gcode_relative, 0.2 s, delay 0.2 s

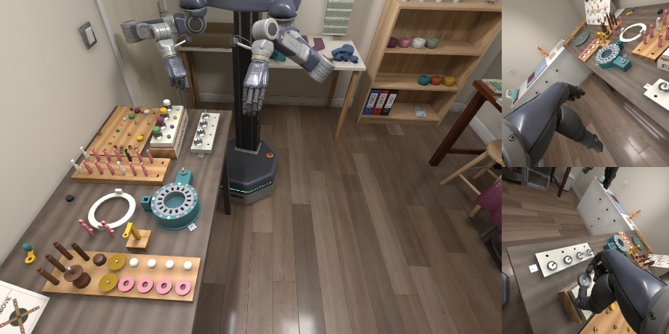R 421 -140 1013, 0 0 -100, 67 74 0, 17, tips 17 25 107, 17 68 108, 6 45 65, -10 43 57, -22 41 52. L 559 204 1097, 0 0 -100, -100 0 0, 96, tips 15 12 123, 21 -106 124, 4 -106 125, -13 -107 122, -28 -104 102. Base. Camera 1361 421 1629, -67 -18 -72, -27 96 1

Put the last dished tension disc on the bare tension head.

T1 G91 G1 X-5.1 Y28.9 Z-28.8 A0.5 B0.0 C5.9 S1.5
T2 G91 G1 X-0.1 Y0.5 Z0.0
